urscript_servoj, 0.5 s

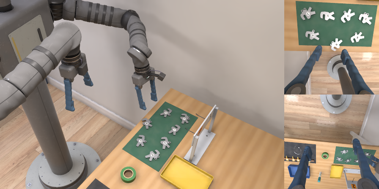R joints 100 37 -79 121 -118 125 -142, 399 -115 292, 0 0 -100, -7 100 0, 124. L joints 73 32 -75 98 -147 107 9, 585 111 121, 22 -8 -97, -33 -94 0, 59. Camera 879 -654 965, -28 66 -70, 92 40 1
servoj([1.7463, 0.6479, -1.3819, 2.1045, -2.0585, 2.1773, -2.4782]) # right
rq_move(0) # right
servoj([1.2721, 0.5614, -1.3040, 1.7110, -2.5592, 1.8649, 0.1611]) # left
rq_move(134) # left

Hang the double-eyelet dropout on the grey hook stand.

servoj([1.3336, 0.4150, -1.5667, 1.5670, -2.6379, 1.7682, 0.9892]) # left
